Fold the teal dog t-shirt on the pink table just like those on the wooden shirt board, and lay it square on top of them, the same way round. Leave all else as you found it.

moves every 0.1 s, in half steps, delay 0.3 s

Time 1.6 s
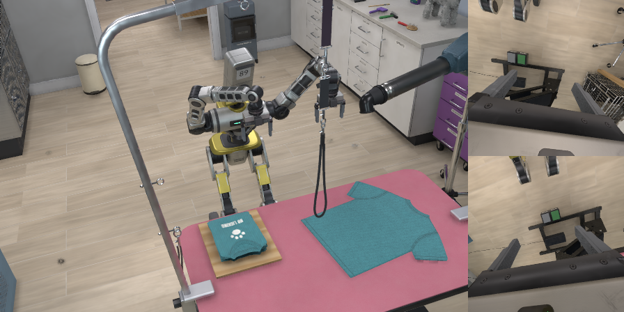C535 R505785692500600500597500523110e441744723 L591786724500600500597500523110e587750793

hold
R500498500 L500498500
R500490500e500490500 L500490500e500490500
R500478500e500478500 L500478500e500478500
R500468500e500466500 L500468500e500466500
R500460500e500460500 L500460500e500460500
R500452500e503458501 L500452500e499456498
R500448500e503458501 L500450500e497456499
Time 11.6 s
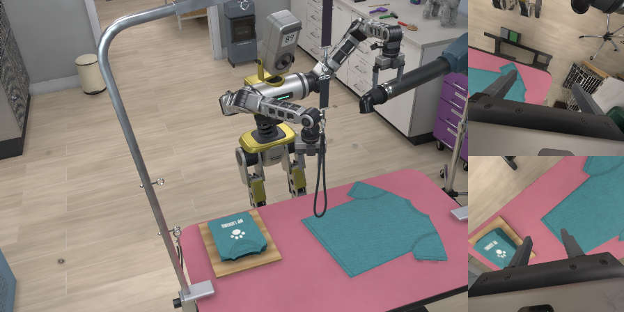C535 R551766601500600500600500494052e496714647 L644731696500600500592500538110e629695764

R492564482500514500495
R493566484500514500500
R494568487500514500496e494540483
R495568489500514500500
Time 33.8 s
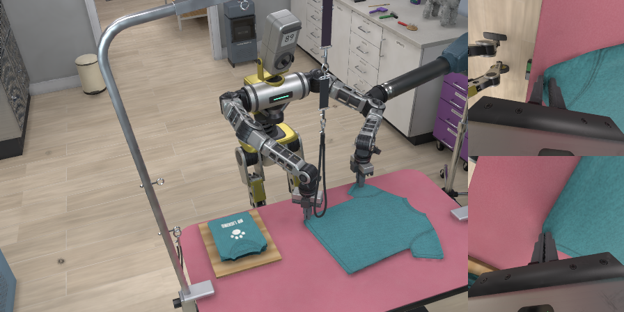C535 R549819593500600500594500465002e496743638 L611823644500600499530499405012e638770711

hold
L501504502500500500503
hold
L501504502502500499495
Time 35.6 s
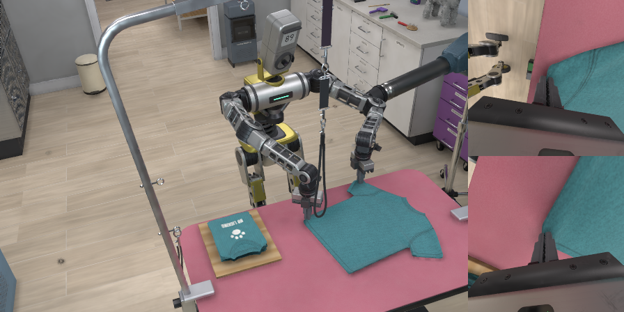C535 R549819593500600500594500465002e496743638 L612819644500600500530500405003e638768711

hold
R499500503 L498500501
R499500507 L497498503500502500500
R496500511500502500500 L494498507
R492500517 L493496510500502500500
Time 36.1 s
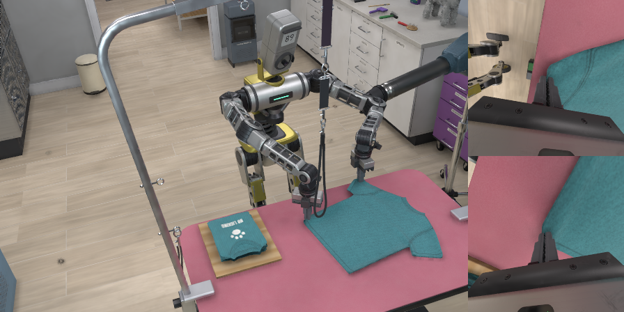C535 R549819593500600500594500465002e496743638 L612817644500600500530500405003e638767711

R491498519501504502500 L492496512500502500500
R490498522e477490497 L491496515500504500500
R487498526500502500500e470490496 L490496518e507496510
R484498532500504500500 L488496521500504500500e509492511
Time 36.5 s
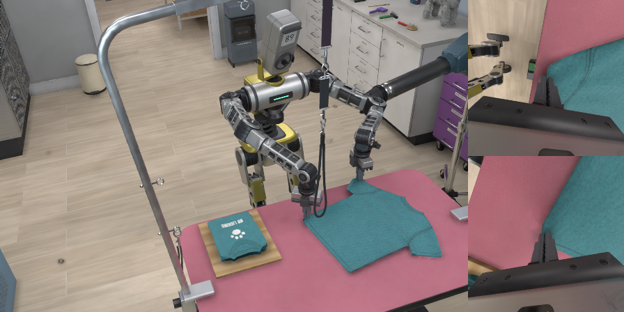C535 R548819595500600500593500464002e494741638 L611817645500600500529500404003e639767711

R482496537500504500500 L487496524
R480498542500504500500 L487496526500504500500
R478498543 L486496526
R475498547503504501500 L485496529502504499500
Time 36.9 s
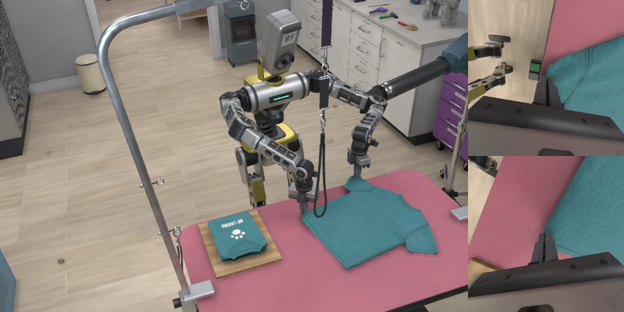C535 R545819601500600500592500462002e488738637 L608816649500600500527500404003e640767713

R473498547e461484502 L485496531502504499500
R473498547500504500500e456496500 L485496531501504502500
R475498547500504500500 L485496529501504502500
R475498547 L486496528500504500500
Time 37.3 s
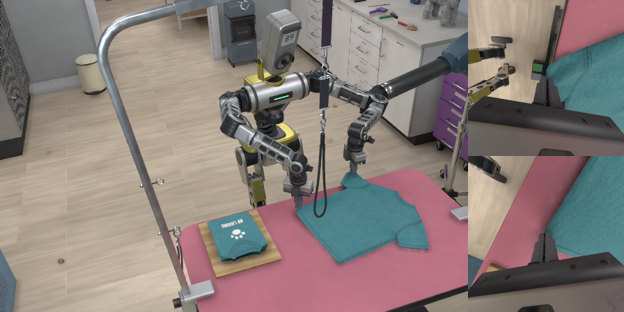C535 R541818610500600500591500459002e481734637 L605815655500600500524500403003e642767716

R476498544501504502500 L486496526500504500500
R479498540500504500500 L487496526500504500500
R481500535500504500500 L488496523
R483500530503504501500 L489496520500504500500
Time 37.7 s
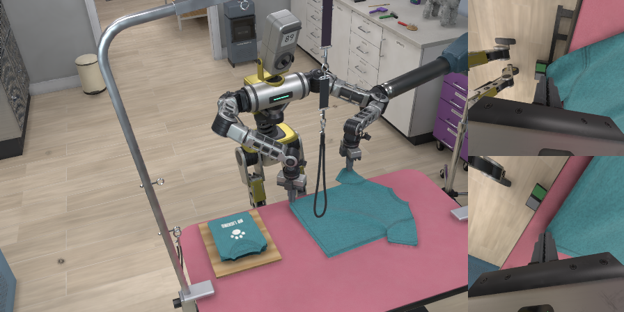C535 R535818620500600500590500457002e473732638 L602814661500600500521500402003e644767719

R486500526503504501500e481502502 L490498518
R488500523500504500500e480508500 L492498512500504500500
R490500518e487510500 L495498509
R492500512500502500500 L495498509
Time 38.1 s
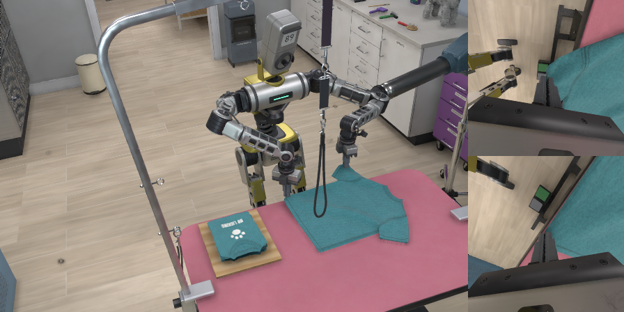C535 R531818628500600500589500455002e468730639 L600813666500600500519500402003e645767721

R495500509 L497498508502502499500
R496500506500502500500
L498498501500502500500
R500500500 L500500500
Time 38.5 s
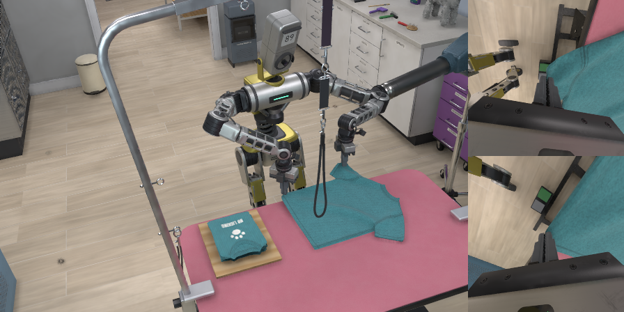C535 R529818632500600500588500453002e465731639 L598813668500600500517500402003e645767722

hold
hold
hold
hold
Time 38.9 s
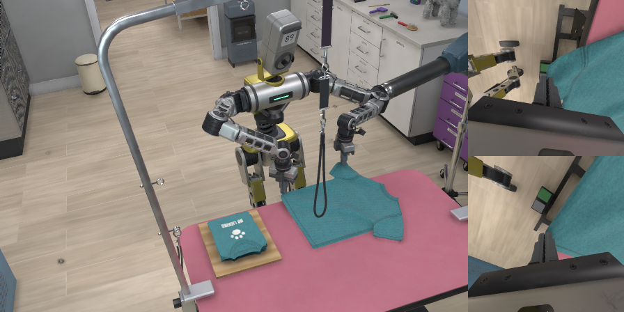C535 R529818632500600500588500452002e464731639 L598812669500600500516500401003e645767722

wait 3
R502490490500514500500 L502484486500498500500
R505480482500528500500 L507468473500496500500
R507476477500532500500 L511462462500496500500
R507478477500532500500 L512464459500496500500
R508480474500534500500 L513466457500494500500
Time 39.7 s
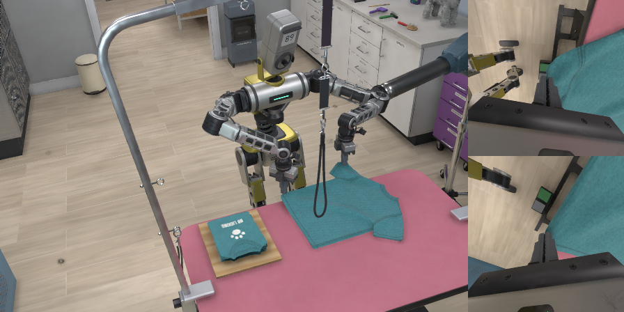C535 R529816631500600500584500446002e464731639 L599810667500600500517500402003e645766722

R508482474500534500500 L513468457500494500500
R508486474500532500500 L516474453
R510488474500532500500 L517478450498496501500
R509492472500532500500 L518484448497494499500
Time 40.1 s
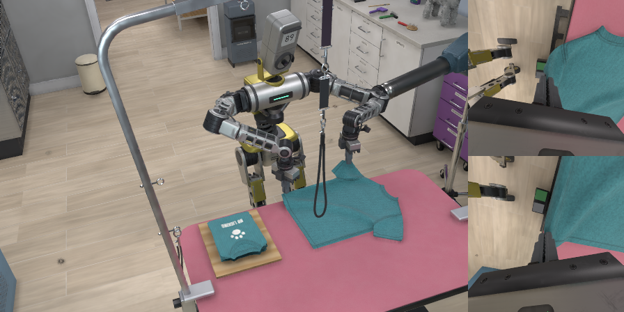C535 R531812626500600500569500428002e465729639 L601803658500600501521501402003e643763716

R509494472498532501500 L519490445499494498500
R509496472498534501500 L518494443500494500500
R510498469500534500500 L518496443500496500500
R510502469500532500500e519502498 L518502443499496498500
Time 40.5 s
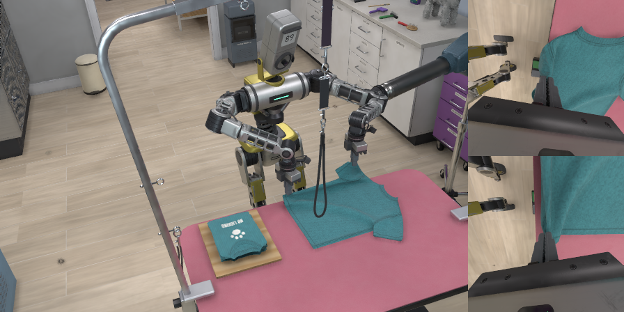C535 R533809620500600500550500413002e467729639 L605799647500600500525500403003e639760710

R511506471500532500500e523500498 L518508443499494498500
R508508470500532500500 L519514445498494501500
R509510472500532500500 L518518448498494501500
R508512474500532500500 L517522450
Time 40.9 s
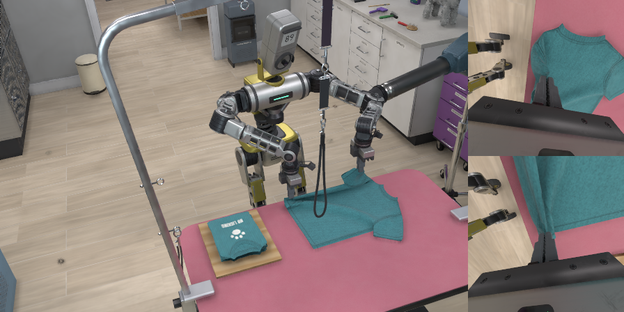C535 R535809614500600500528500404002e471729639 L609798635500600501528501404003e634758702

R509514476500534500500 L514526454499496498500
R507516477499534498500 L513532457499494498500
R506518480497530499500 L511534462497494499500
R503512488498518501500 L507522477
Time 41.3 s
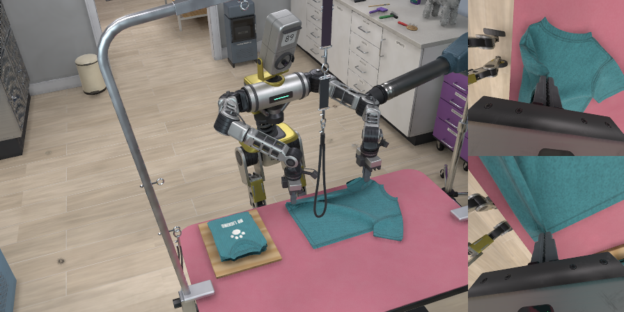C535 R537812608500600500504500400002e476731638 L613802624500600501531501405003e626757695

L503508492
L502500499500500500500
R500500500
hold
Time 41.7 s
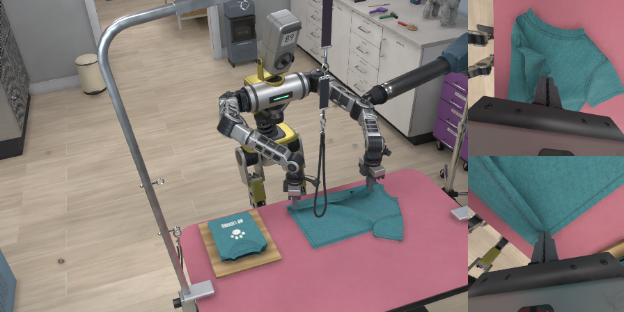C535 R538815605500600500486500401002e479733637 L614808618500600500534500406003e619758690

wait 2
R501500502 L499500503
R502500505 L501500506500498500500 B501500499
R500500509 L501500511 B504500497
R499500512 L498500514 B507500495
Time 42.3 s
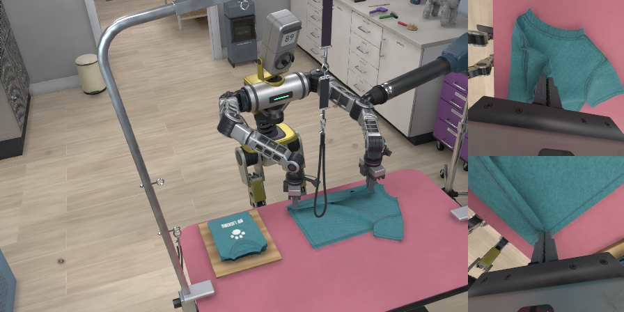C535 R538815605500600500486500401002e479733637 L615808618500600500534500406003e618758690

R497500512502500499500 L497502517 B509500494
R498500514 L499502516 B508500494
R501500511 L501500513501498502500 B505500496
R504500505500498500500 L504500509
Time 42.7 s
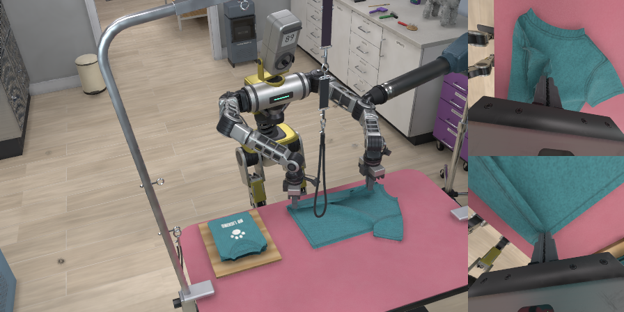C535 R537814605500600499486499401002e478733636 L614808618500600500534500406003e621759689

R508500503 L508500507500498500500e509496505
Le507494506
R504500500 L503498501
hold
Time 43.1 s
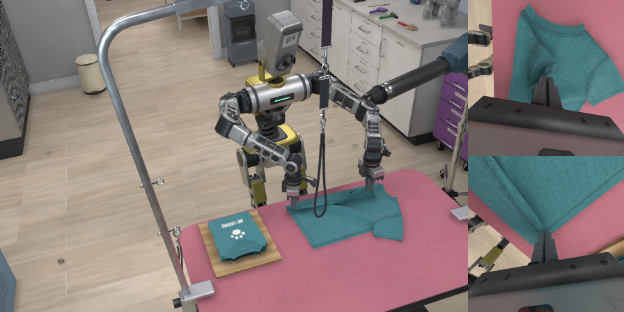C535 R537814604500600500485500401002e477732635 L613808617500600500534500406003e624760688

hold
hold
hold
hold
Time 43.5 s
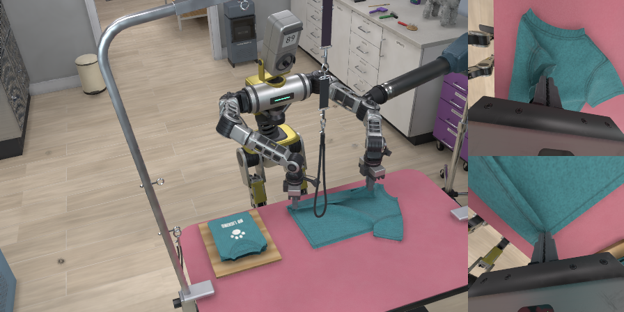C535 R538814605500600500486500401002e478732635 L614808618500600500534500406003e625759689

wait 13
R504500500 L503500503 B500500499
R507500501 L506500504500498500500 B500500496
R509500500500498500500 L509500505 B500500491
R509500500 L510500507500498500500 B500500487
R514500502500496500500 L511500510500496500500 B500500483
R521500502500496500500 L517500514500496500500 B500500481
R525500502500494500500 L524500518500494500500 B500500479
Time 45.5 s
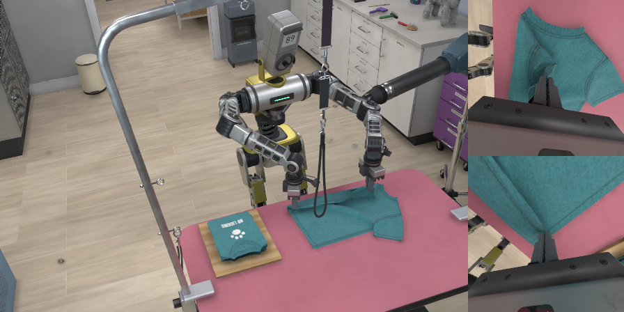C535 R537814605500600500485500401002e478733635 L614808617500600500533500406003e626759688

R529500502500494500500 L529500520500492500500 B500500479
R533500505500494500500 L530500522500492500500 B500500480
R534500502500494500500 L530500522500494500500 B500500482
R534500502500492500500 L530500522500494500500 B500500484
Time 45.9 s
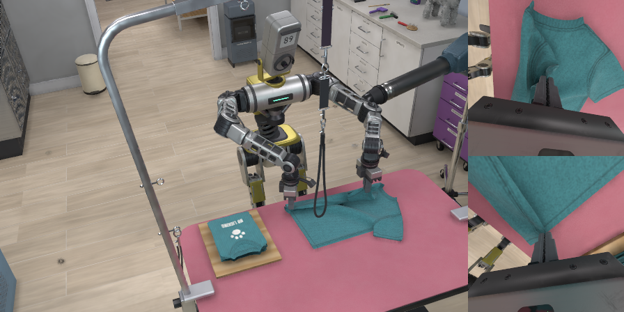C535 R534814604500600500483500401002e475733638 L611808615500600500531500405003e626760686

R531500501500494500500 L529500520500494500500 B500500487
R526500504500494500500 L525500517500494500500 B500500491
R521500503 L520500515500494500500 B500500495
R521500502498496501500 L517500512
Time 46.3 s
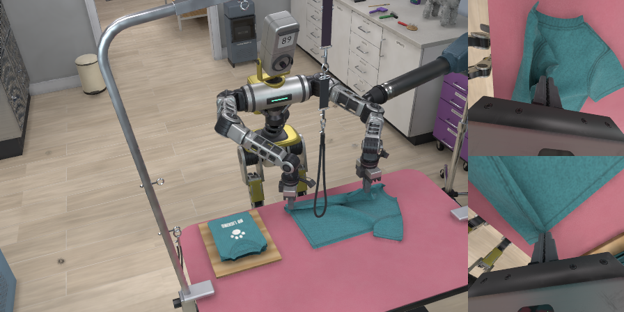C535 R534814604500600500483500401002e476735640 L611808615500600500531500405003e629760685

R516500501 L514500511501496502500
R512500501500498500500 L512500508
hold
R502500499
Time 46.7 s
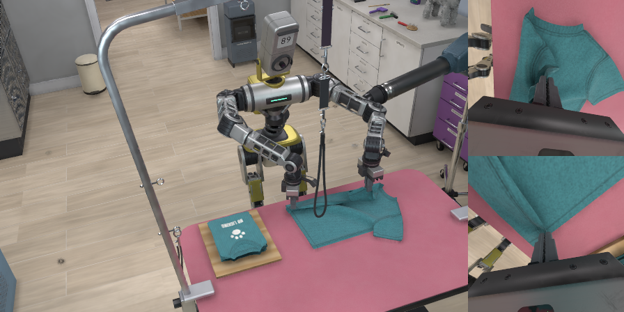C535 R537814605500600500485500401002e479736641 L613808617500600500533500406003e632761686

hold
hold
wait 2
R500498500 L500498500
Re498504501 Le500504500
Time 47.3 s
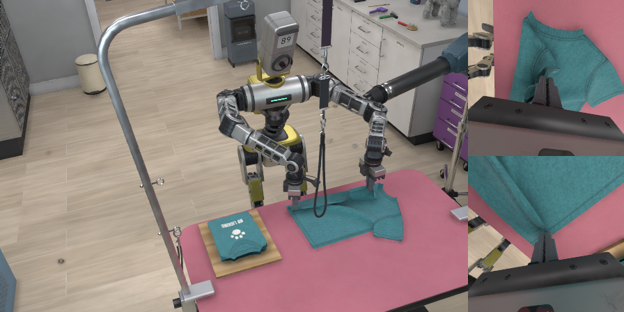C535 R538814605500600500485500401002e480736641 L614808618499600500534500406003e633761687

Re496508502 Le501510497
Re497512503 Le501516497
Re497516503 Le501518497
Re495518504 Le498520496
Re495518504 Le498520496
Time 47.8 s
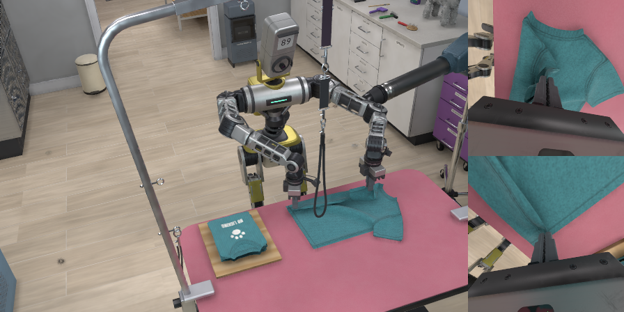C535 R538814605500600500485500401002e480737641 L614808618499600500534500406003e633762687

Re497520503 Le498520496
Re498520505 Le498520496
R500500500e498518505 Le498518496
R500500500e499514503 L500500500
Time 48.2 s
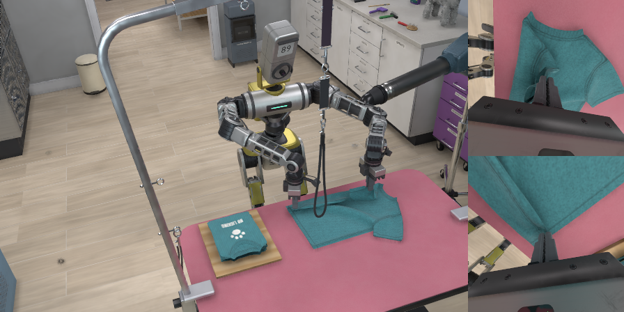C535 R538814605500600500485500401002e479741642 L614808618499600500534500406003e633766687

Re498510501 L500500500
hold
hold
hold
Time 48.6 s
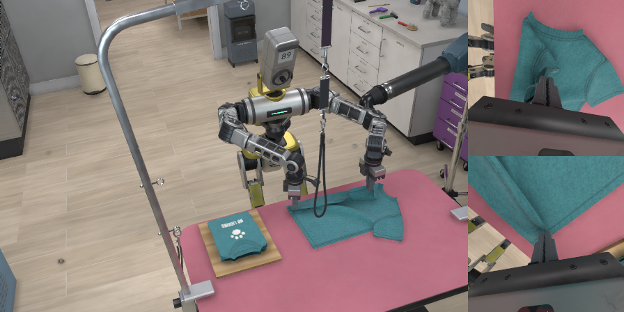C535 R538814605500600500485500401002e478744643 L614808618499600500534500406003e632770686

hold
R500496504 L501468506495500498500
R500488509 L500436513489500494500e522472519
R497482512e496494500 L499422522484498494500e528460527
R496482515e491484504 L496432530486498493500e528458533
